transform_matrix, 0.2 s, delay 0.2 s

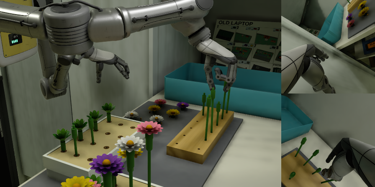R 819 -106 162, -1 0 -100, 99 -10 -1, 10, tips 15 32 135, 17 70 136, 7 47 81, -11 43 71. L 396 208 72, 11 37 -92, -95 -24 -21, 104, tips 9 10 133, 25 -112 135, 6 -113 135, -11 -113 131. Base. Camera 769 -1013 459, -19 92 -34, 98 20 -1
right matrix: 0.101 0.995 -0.008 0.819 0.995 -0.101 -0.002 -0.106 -0.002 -0.007 -1.000 0.162; gripper: 0.010; thumb: 0.015 0.032 0.135; index: 0.017 0.070 0.136; middle: 0.007 0.047 0.081; ring: -0.011 0.043 0.071
left matrix: 0.297 -0.949 0.110 0.396 -0.898 -0.238 0.369 0.208 -0.324 -0.208 -0.923 0.072; gripper: 0.104; thumb: 0.009 0.010 0.133; index: 0.025 -0.112 0.135; middle: 0.006 -0.113 0.135; ring: -0.011 -0.113 0.131
base: 0.000 0.000 0.000

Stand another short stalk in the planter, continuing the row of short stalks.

right matrix: 0.107 0.994 0.003 0.822 0.994 -0.107 -0.002 -0.106 -0.001 0.004 -1.000 0.138; index: 0.016 0.069 0.136; middle: 0.006 0.047 0.080
left matrix: 0.296 -0.949 0.109 0.396 -0.898 -0.238 0.370 0.207 -0.325 -0.207 -0.923 0.072
